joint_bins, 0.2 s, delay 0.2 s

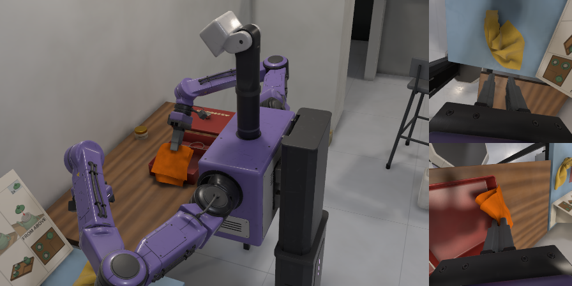R joints 142 81 36 125 -35 -72 52, 403 -211 891, 1 60 -80, 2 80 60, 4. L joints 118 82 85 130 -24 -132 8, 362 302 971, 0 0 -100, 100 1 0, 24. Torso joints 642. Base. Camera -323 1054 1803, 35 -77 -53, -92 -38 -5

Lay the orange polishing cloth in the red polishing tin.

124 136 123 121 120 122 119 2 128 128 128 128 128 128 128 66 128 128 128 128
